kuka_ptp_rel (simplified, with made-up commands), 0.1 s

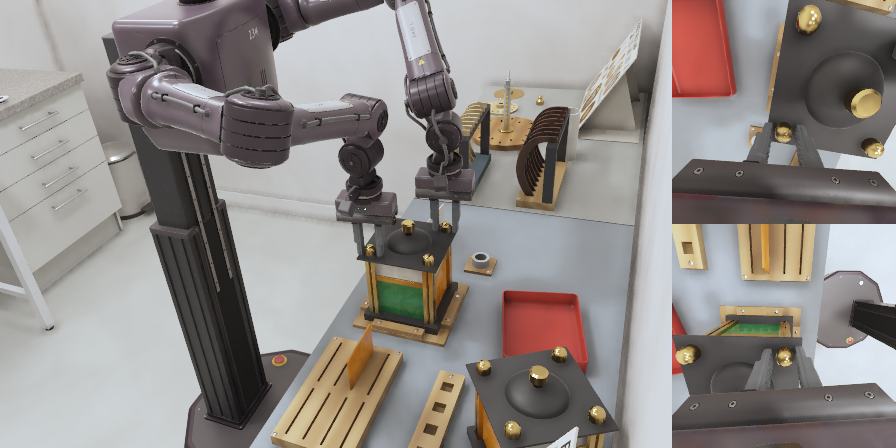R joints 91 24 -109 109 -72 -6 79, 388 -61 186, 0 0 -100, -100 -10 0, 29. L joints 104 10 -130 86 -53 17 -98, 508 58 187, 0 0 -100, -100 -9 0, 29. Torso joints 824. Base. Camera 805 -986 882, -40 75 -53, 91 40 -11

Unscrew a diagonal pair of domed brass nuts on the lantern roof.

R: PTP_REL {A1 -0.15, A2 0.14, A3 0.51, A4 0.06, A5 -0.53, A6 0.03, A7 12.64}
L: PTP_REL {A1 -0.12, A2 0.47, A3 0.43, A4 0.05, A5 -0.28, A6 -0.04, A7 -13.22}
SET_torso({t1 -0.8})
